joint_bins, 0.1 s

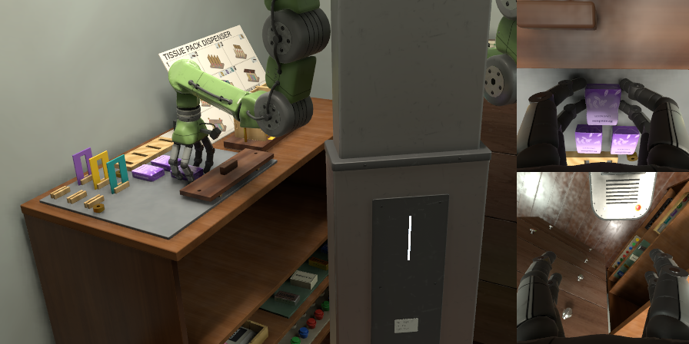R joints -17 -56 54 114 120 147 48, 261 -143 150, 0 0 -100, 0 100 0, 126, tips 18 -74 147, 18 74 147, -18 74 147, -18 -74 147. L joints 46 -11 14 99 137 123 57, 309 436 26, 3 4 -100, -82 57 0, 45, tips 18 31 146, 18 -31 146, -18 -31 147, -18 31 147. Torso joints 765. Base. Camera -1165 267 672, 91 0 -41, -3 -100 -7

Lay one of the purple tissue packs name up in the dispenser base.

128 128 128 128 128 128 128 255 128 128 128 128 128 128 128 128 128 128 128 128 128 128 128 128 128 128 128 80 128 127 128 128 128 128 128 129 128 128 127 128 128 128 128 128
